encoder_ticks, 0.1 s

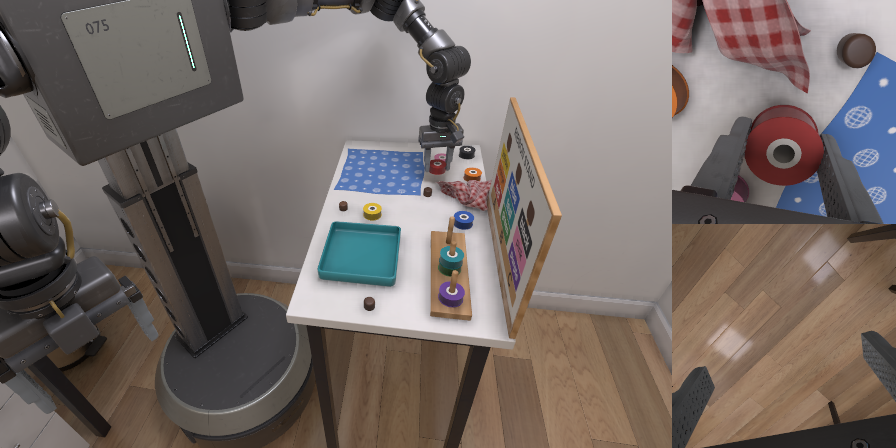R joints 110 44 -114 113 -76 10 157, 484 -315 1048, 0 0 -100, 0 100 0, 110. L joints 80 74 -118 86 -52 0 -123, 383 608 829, 1 0 -100, -71 -71 0, 48. Torso joints 808. Base. Camera 878 -301 1451, -55 54 -63, 73 68 -6
3305,2548,752,3335,1186,2160,3838,110,2959,2893,706,3023,1458,2048,649,48,808,0,0,2048

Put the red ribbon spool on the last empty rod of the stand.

3307,2547,753,3332,1185,2163,3836,110,3036,2881,697,3071,1389,2039,702,44,806,0,0,2048
